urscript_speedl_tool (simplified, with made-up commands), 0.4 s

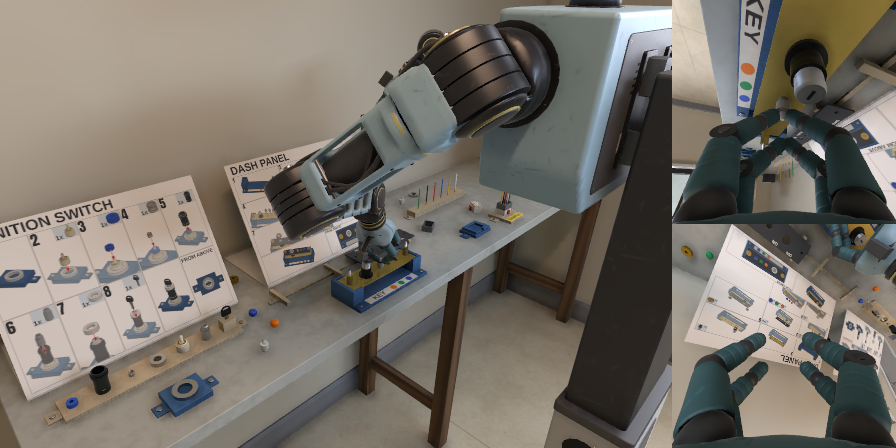R 91 293 1124, -54 84 11, -20 0 -98, 37, tips 19 -26 131, 19 27 131, -19 26 131, -19 -26 131. L 115 558 997, 24 85 47, -89 1 45, 3, tips 18 8 130, 19 -11 130, -19 -4 131, -19 7 131. Base. Camera 1454, 0 44 90, 100 -1 0

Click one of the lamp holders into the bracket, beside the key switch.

right: speedl(in_tool([0.000, 0.000, 0.000, 0.00, 0.00, 0.00]), a=5)
right: rq_move(171)
right: set_thumb([0.000, 0.000, 0.000])
right: set_index([0.000, 0.000, 0.000])
right: set_middle([0.000, 0.000, 0.000])
right: set_ring([0.000, 0.000, 0.000])
left: speedl(in_tool([0.002, 0.002, 0.003, 0.00, 0.00, 0.00]), a=5)
left: rq_move(254)
left: set_thumb([0.000, 0.000, 0.000])
left: set_index([-0.003, -0.002, -0.001])
left: set_middle([0.000, 0.000, 0.000])
left: set_ring([0.000, 0.000, 0.000])
set_base([0.000, 0.000, 0.000])
